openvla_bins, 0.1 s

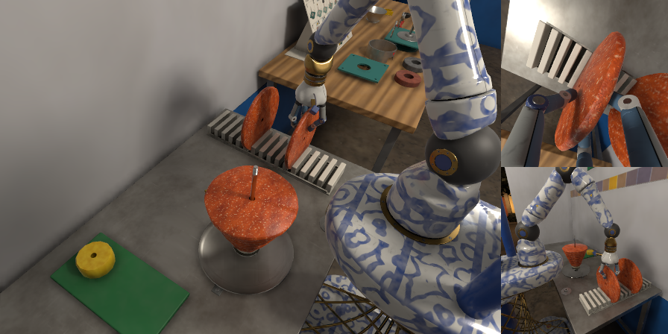R 164 -130 995, -7 70 71, -84 -43 34, 26, tips 0 -21 147, 18 10 147, -18 11 147. Base. Camera 767, 7 -70 -71

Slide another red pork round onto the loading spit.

128 128 128 128 128 128 28 128 130 128 126 127 128 130 127 128 128 128 128
